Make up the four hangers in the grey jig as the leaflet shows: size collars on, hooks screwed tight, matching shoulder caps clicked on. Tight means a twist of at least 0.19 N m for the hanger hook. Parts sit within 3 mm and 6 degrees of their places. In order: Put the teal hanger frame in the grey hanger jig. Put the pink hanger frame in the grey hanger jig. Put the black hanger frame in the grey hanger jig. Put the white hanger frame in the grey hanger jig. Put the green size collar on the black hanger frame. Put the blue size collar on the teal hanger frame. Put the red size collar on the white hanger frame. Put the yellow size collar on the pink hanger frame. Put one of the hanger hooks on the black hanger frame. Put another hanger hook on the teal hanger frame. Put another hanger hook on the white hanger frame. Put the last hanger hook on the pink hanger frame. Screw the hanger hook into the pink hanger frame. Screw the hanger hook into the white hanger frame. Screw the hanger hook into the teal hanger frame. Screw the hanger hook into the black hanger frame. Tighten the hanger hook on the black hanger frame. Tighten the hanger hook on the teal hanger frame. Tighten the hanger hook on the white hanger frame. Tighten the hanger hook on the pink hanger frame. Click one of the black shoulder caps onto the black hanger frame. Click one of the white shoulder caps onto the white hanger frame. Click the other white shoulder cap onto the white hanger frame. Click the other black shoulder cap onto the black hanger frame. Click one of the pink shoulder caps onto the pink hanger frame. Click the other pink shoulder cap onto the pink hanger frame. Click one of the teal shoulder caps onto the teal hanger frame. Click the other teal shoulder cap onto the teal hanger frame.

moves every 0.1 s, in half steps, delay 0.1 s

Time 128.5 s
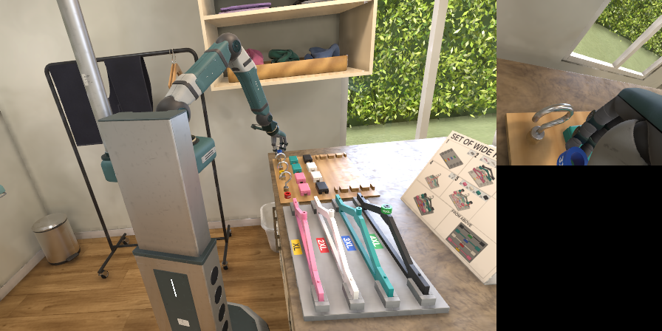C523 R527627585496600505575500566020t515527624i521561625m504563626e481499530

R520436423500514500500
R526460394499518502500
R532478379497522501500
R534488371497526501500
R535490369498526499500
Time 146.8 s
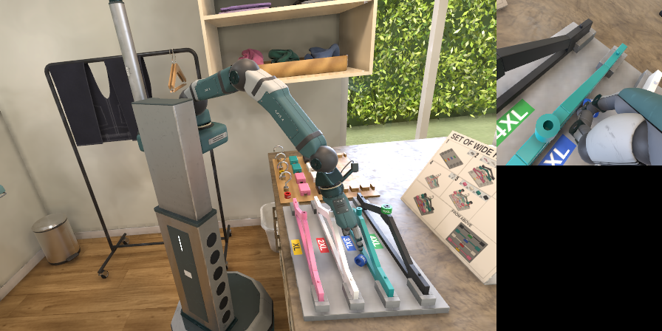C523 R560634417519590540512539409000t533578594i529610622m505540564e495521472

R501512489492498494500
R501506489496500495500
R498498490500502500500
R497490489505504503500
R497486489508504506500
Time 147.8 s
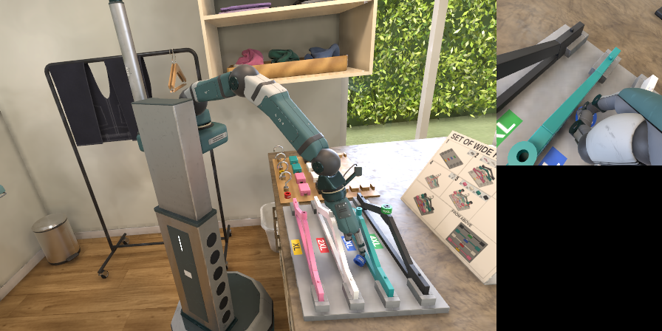C523 R560633412519589541508541409000t533578594i529610622m505540564e495525470

R498488487508506506500
R496482491506506505500
R494470495502502501500
R495458497496498498500
R493446501491494495500
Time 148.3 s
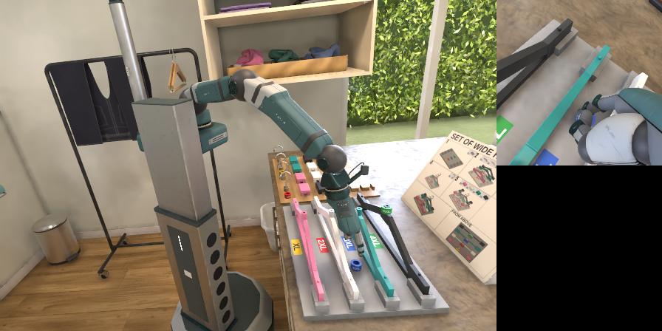C523 R559628410517587546501546411000t533578594i529610622m505540564e494527469

R490440502488488494500
R490444497481482493500
R490452493477478492500
R492462489473474491500
R495470488474474493500
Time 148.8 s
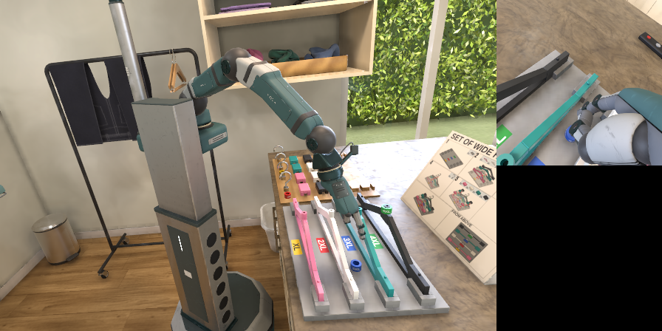C523 R557615409518591536515534407000t533578594i529610622m505540564e490511473

R497480492479480496500
R498488495486488497500
R499494497492494498500
hold
hold
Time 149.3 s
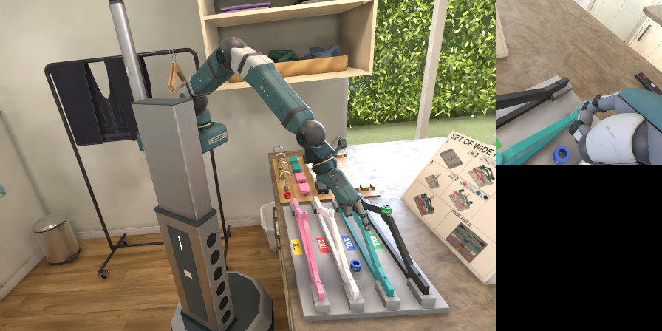C523 R556610406517596523531517406000t533578594i529610622m505540564e487505474

hold
Rt500498503i499500500
Rt499485516i498499501m500498512
Rt494455531i495498502m500510540
Rt487429528i494496502m499541557
Rt486427515i494496502m499565548
Rt487448500m499557523
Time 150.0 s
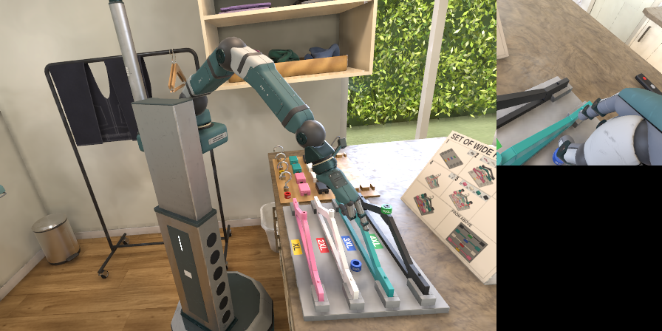C523 R556610406517596523531517406022t528541623i524608623m505547602e487505475

Rt492473496m499531504
Rt496489497m500512499
hold
R500502496498498499500t500514501i500489501m500489499
R502508488496498498500t500511501i500488501m500489499
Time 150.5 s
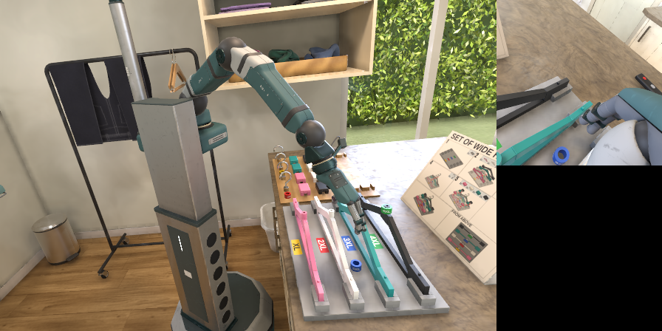C523 R556610406517596523531517406096t515488623i521606624m504605626e487505475

R506518476494498499500t500514501i500487501m500489500
R508528463490496497500t500510500i500489500m500488500
R510536460488496496500t500511500i500489500m500488500
R508540463490498497500t500511500i500490500m500488500
R506542471494498499500t500510500i500489500m500488500
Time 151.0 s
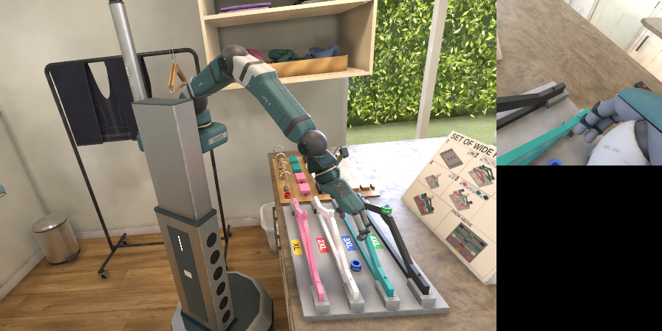C523 R557616399518597518534511406064t515507625i521586626m504586625e489512471

R504542479496500498500t500510500i500490500m500493500
R504538488i500495500m500495500
R502530492498500499500t500503500i500497500m500497500
R502520496t500499500i500498500m500499500
R501510498t500504499i500495499m500498500
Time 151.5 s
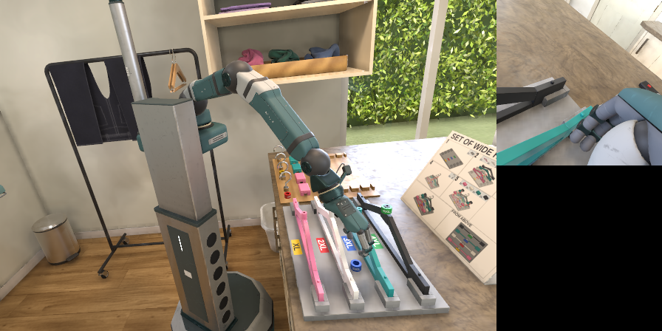C523 R559626394519597515534508406040t515519625i521575626m504575625e490522468

Rt500501500i500499500
hold
Rt500499500
hold
R500500500
R500506500
R499514502
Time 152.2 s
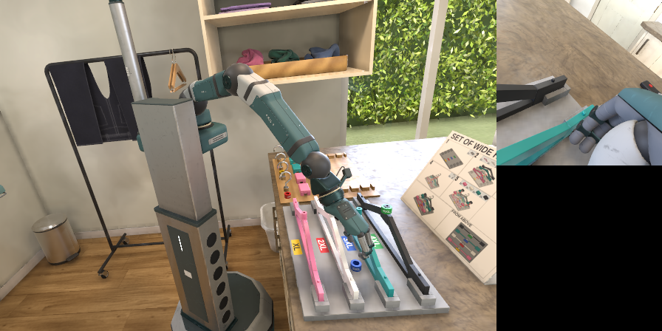C523 R559627394519597515534507406038t515520624i521573626m504573625e490523467

R501526503
R503538504
R503544504
R502538501
R502534501
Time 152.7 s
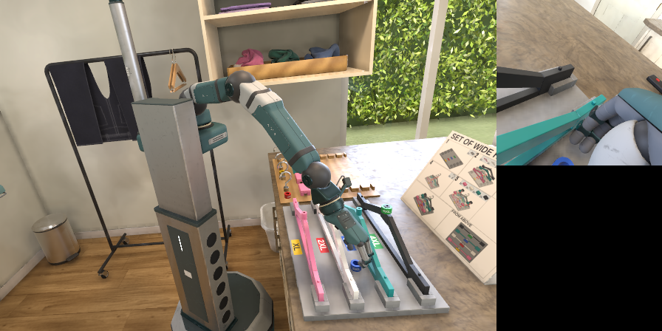C523 R559635394519597515534508406038t515520624i521573626m504573625e491529467

R502530501
R502526501
R500522500
R500514500
hold
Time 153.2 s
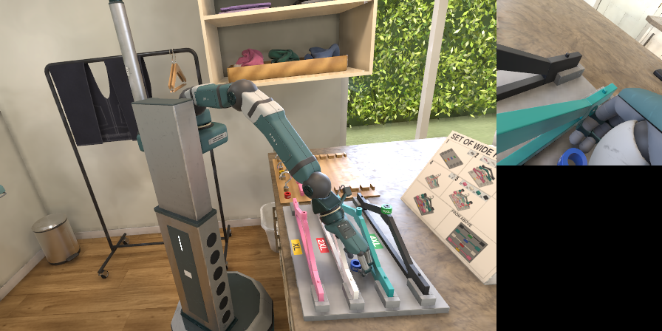C523 R560642394519597515535508406038t515520624i521573626m504573625e492535466

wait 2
Rt500505500i500494500m500495500
hold
Rt500505500i500494500
Rt500504500i500493500m500495500
R500500500t500504500i500494500m500495500
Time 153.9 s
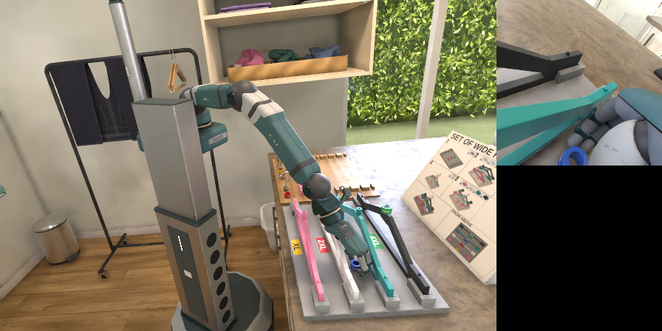C523 R560643394519597515535508406028t515525624i521567626m504569625e492535466

Rt500504500i500493500m500495500
Rt500504500i500493500m500495500
Rt500502500i500497499m500499500
Rt500506498i500496498m500499499
Rt500509498i500496498
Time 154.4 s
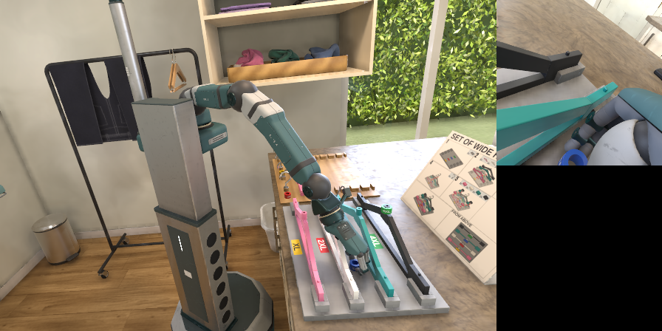C523 R560643394519597515534508406021t515526625i521560626m504564626e492536466

R500494500m500499499
R500482500t501509498i500494498m500496499
R500468500
R500456500
R500446500
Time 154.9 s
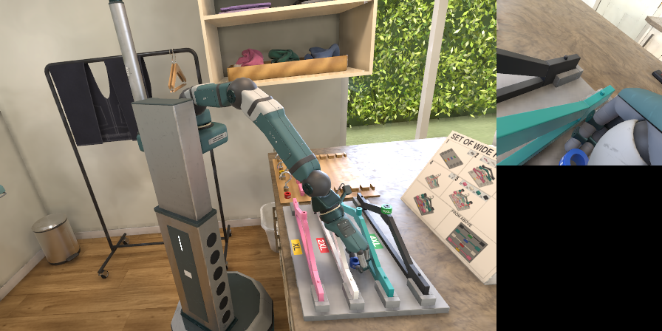C523 R560639394519597515534508406019t515528624i521560625m504564625e492533466

R498438499
R497440501
R497454501
R499474502
R500488500
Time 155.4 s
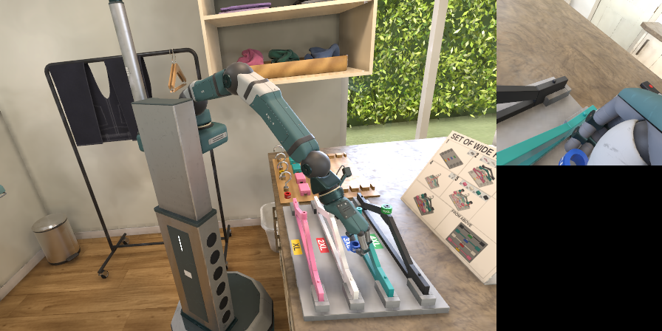C523 R559626394520597515534507406019t515528624i521560625m504564625e490522468

hold
R500498500
hold
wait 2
R501490503
R501476507500498500500
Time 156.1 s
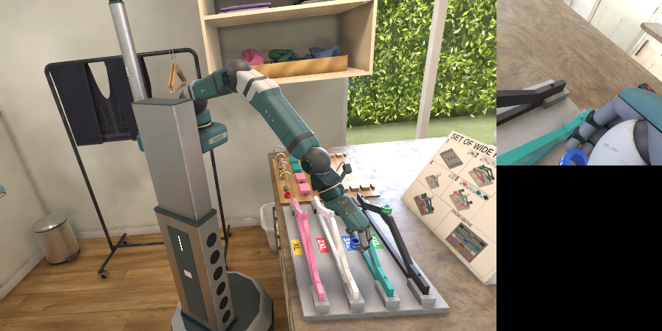C523 R559624394519597515534508406019t515528624i521560625m504564625e490521468

R504458518
R508446529499494502500
R518446548499490502500
R528454562498486504500
R536464573498482504500
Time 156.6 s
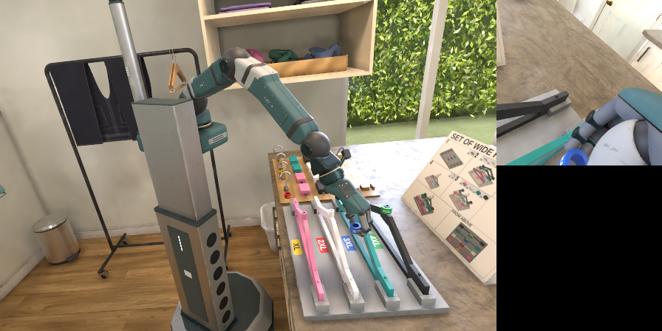C523 R561614400518597515538507408019t515528624i521560625m504564625e490511472

R539470577498480504500
R536484573498482504500
R531496561500486504500
R521508538501490503500
R510516516
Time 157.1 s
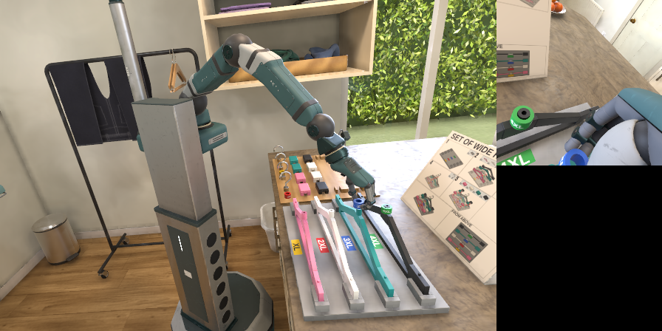C523 R569608418513598515552507415019t515528624i521560625m504564625e492503481

R502516505
hold
hold
hold
hold
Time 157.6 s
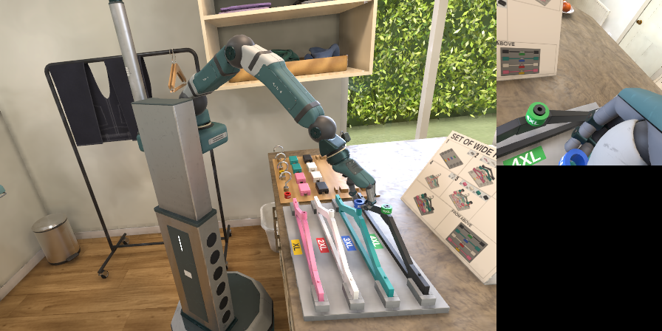C523 R570610420512598516553507416019t515528624i521560625m504564625e493504481

R501502498
R503506499498498499500
R500508500
R500506500
R500504500
R500504500
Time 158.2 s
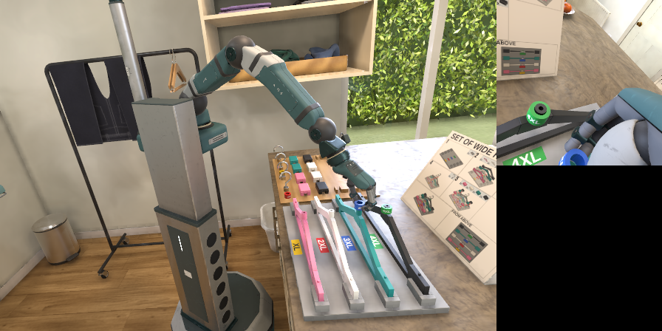C523 R570611420512598515554506416019t515528624i521560625m504564625e494504481

hold
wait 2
R499500502
R499502502t502509498i499495499
R499504502
hold
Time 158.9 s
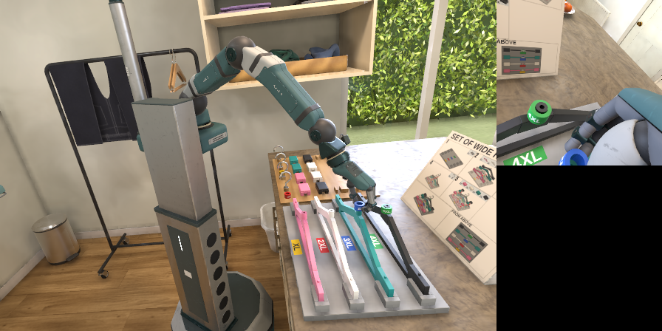C523 R570612420512598515554506416019t516528624i521560626m504564625e494505481

R498504499
R500504500
hold
hold
hold
